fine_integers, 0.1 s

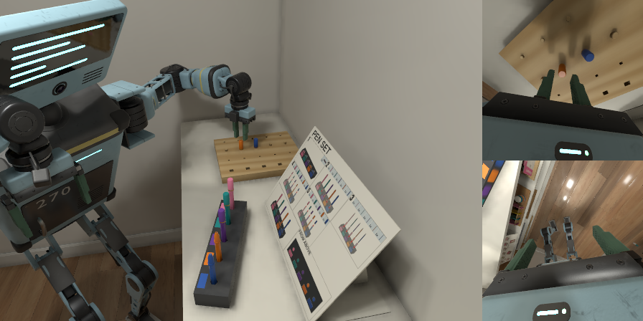R 347 -115 1064, 0 0 -100, 0 -100 0, 110. L 249 594 891, 0 0 -100, 100 2 0, 32. Base. Camera 952 -259 1489, -54 65 -54, 79 62 -4
34737,-11503,106425,31415,-6,-1,11000,24907,59370,89079,21994,22382,-51,3200,0,0,0

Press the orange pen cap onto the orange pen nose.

34717,-11500,106465,31414,-6,4,11000,24883,59377,89090,21995,22418,6,3200,-6,-2,1
